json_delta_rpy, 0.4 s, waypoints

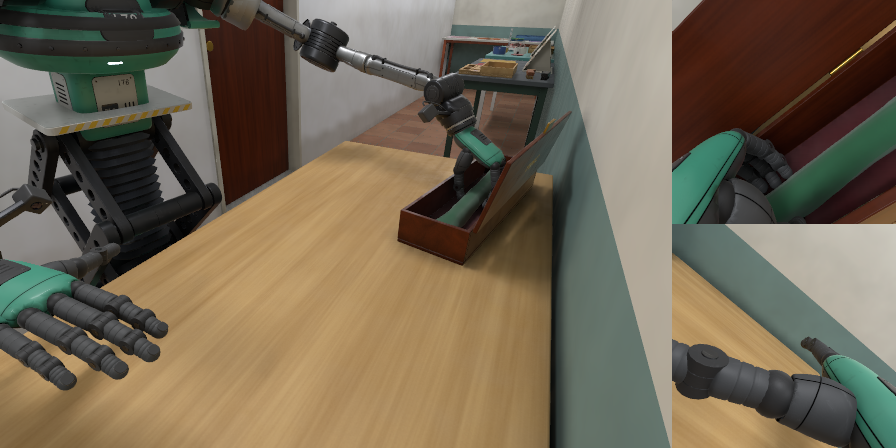R 498 -299 829, 43 12 -89, 86 25 45, 96, tips 122 0 37, 27 144 97, 4 154 102, -18 145 97, -39 123 85. L 633 371 807, 0 0 -100, -100 2 0, 37, tips 15 -21 124, 21 -74 125, 4 -72 125, -12 -75 122, -28 -77 110. Base. Camera 831 -383 1134, -51 71 -48, 81 59 2

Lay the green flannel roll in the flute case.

{"right": {"position": {"x": -0.1, "y": 0.0, "z": 0.1}, "rotation": {"roll": 0.0, "pitch": -0.1, "yaw": 0.0}, "thumb": {"thumb_x": -0.4, "thumb_y": -2.4, "thumb_z": -0.9}, "index": {"index_x": 0.2, "index_y": -0.3, "index_z": -0.1}, "middle": {"middle_x": 0.0, "middle_y": -0.6, "middle_z": 0.4}, "little": {"little_x": -0.5, "little_y": 0.0, "little_z": -0.3}}, "left": {"position": {"x": 0.7, "y": 0.0, "z": 57.9}, "rotation": {"roll": 0.0, "pitch": -0.2, "yaw": 0.0}, "grip": 0.44, "thumb": {"thumb_x": 0.1, "thumb_y": 3.5, "thumb_z": 0.1}, "index": {"index_x": 0.0, "index_y": -0.3, "index_z": 0.0}, "middle": {"middle_x": 0.1, "middle_y": -1.8, "middle_z": 0.1}, "ring": {"ring_x": -0.3, "ring_y": -0.3, "ring_z": -0.5}, "little": {"little_x": 0.0, "little_y": -0.2, "little_z": 0.0}}}
